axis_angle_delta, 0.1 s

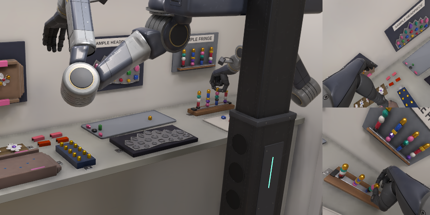R 456 -351 900, 5 1 -100, 100 1 5, 3, tips 17 34 106, 18 59 108, 7 44 68, -10 40 60, -21 40 55. L 354 401 1149, 0 0 -100, -100 0 0, 96, tips 15 12 123, 21 -106 124, 4 -106 125, -13 -107 122, -28 -104 102. Base. Camera -941 947 1434, 77 -55 -31, -57 -82 6

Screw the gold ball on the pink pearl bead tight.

right position: 0.0 0.0 0.1; rotation: -0.02 0.00 -1.00 25.5; gripper: 0.0; thumb: 0.1 0.4 -0.1; index: 0.1 -0.6 -0.3; middle: 0.0 0.0 -0.2; ring: 0.0 0.0 -0.3; little: 0.0 0.0 -0.2
left position: 0.0 0.0 0.0
base: 0.0 0.0 0.0
